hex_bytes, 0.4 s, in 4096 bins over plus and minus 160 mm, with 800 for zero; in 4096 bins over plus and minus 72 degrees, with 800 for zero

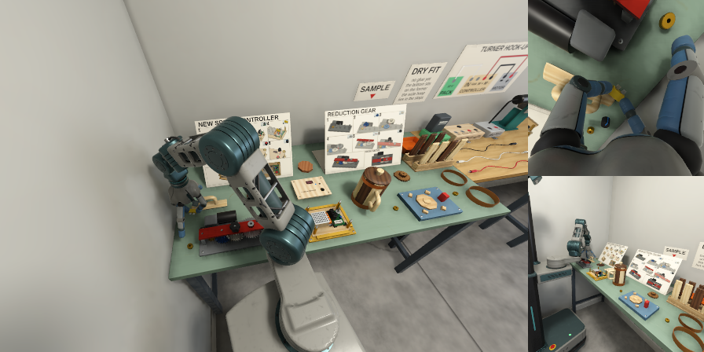R -286 650 450, 0 100 0, -100 0 6, 25, tips 0 -22 157, 111 0 148, 0 22 157, -112 0 148. Base. Camera 698, 0 71 70, 100 0 0

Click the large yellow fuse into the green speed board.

76F6CC5B47FD7FE80DEF8800800800800800800800800800800800800800800800
